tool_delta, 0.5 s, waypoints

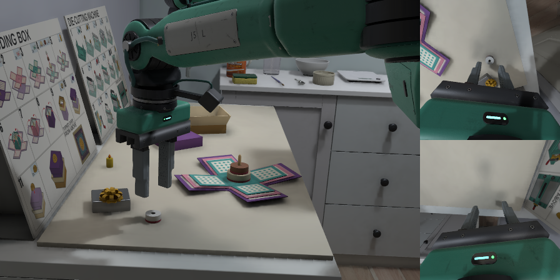R -83 265 1485, -2 100 0, -97 -2 -24, 55. L -72 303 746, 0 100 1, -60 0 -80, 40. Camera 1213, 1 30 96, 100 -4 0

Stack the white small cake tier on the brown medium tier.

R500500500500500500500 L500499547
